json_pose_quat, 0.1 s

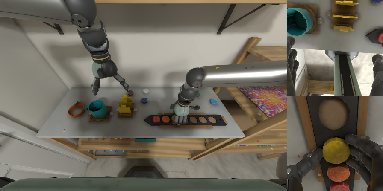R 437 -200 33, -1 0 -100, -100 0 1, 43, tips 0 -30 145, 23 26 146, 0 31 147, -23 26 146. L 462 151 255, 0 0 -100, 0 -100 0, 126, tips 0 76 145, 23 -74 147, 0 -74 147, -23 -74 147. Base. Camera 134 0 568, 68 0 -74, 0 -100 0
{"right": {"position": [0.437, -0.200, 0.033], "rotation": [0.001, 0.708, -0.706, -0.003], "gripper": 0.043, "thumb": [0.000, -0.030, 0.145], "index": [0.023, 0.026, 0.146], "middle": [0.000, 0.031, 0.147], "ring": [-0.023, 0.026, 0.146]}, "left": {"position": [0.462, 0.151, 0.255], "rotation": [0.000, -1.000, 0.000, 0.001], "gripper": 0.126, "thumb": [0.000, 0.076, 0.145], "index": [0.023, -0.074, 0.147], "middle": [0.000, -0.074, 0.147], "ring": [-0.023, -0.074, 0.147]}, "base": [0.000, 0.000, 0.000]}

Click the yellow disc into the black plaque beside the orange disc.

{"right": {"position": [0.437, -0.201, 0.029], "gripper": 0.028, "thumb": [0.000, -0.022, 0.144], "index": [0.023, 0.024, 0.146], "middle": [0.000, 0.023, 0.145], "ring": [-0.023, 0.024, 0.146]}}
